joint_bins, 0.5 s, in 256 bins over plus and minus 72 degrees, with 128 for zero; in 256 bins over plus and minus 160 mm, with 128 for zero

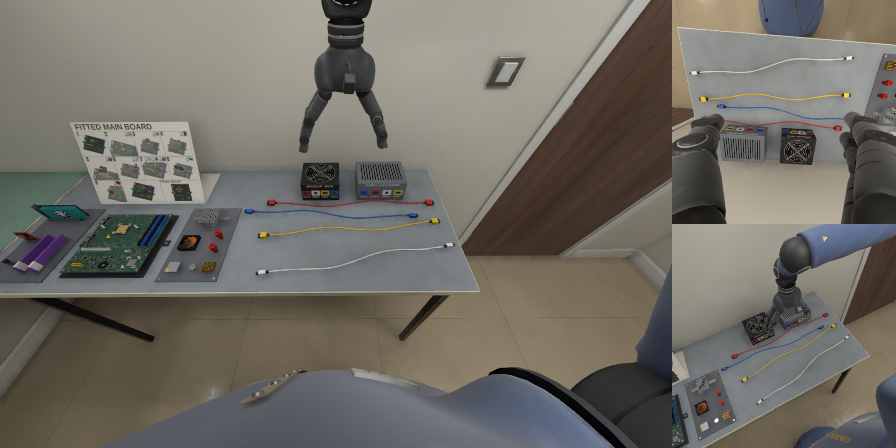R joints 135 24 -109 117 -71 36 92, 608 -25 1172, 0 0 -100, 0 100 0, 152, tips 0 -92 177, 15 90 178, -15 90 178. Torso joints 638. Base. Camera 132 -5 1449, 63 0 -77, -1 -100 0

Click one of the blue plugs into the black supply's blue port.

124 122 127 125 131 124 116 204 128 142 128 128 112 128 128 112 128 128 128 128 128
